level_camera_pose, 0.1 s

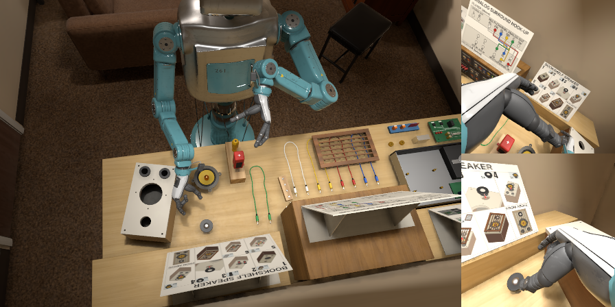R -110 1254 292, 48 75 -46, -69 0 -72, 52, tips 15 1 125, 15 92 126, 6 44 74. L 87 956 477, -69 42 -58, -70 -24 67, 96, tips 15 12 123, 21 -106 124, 4 -106 125. Base. Camera 2238, 4 92 38, 100 -4 0
R472813323548575454431500428052t500500500i500500500m500500500 L522739369431542442430476567096t500500500i500500500m500500500 B500500500

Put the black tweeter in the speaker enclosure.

R477826319546574451427500432052 L522739369430542442430476567096
